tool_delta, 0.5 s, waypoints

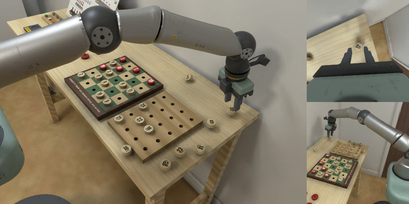R 281 527 579, 18 98 8, 39 0 -92, 37. Camera 588, 2 68 74, 100 -4 0

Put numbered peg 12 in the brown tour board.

R505503505500501501500
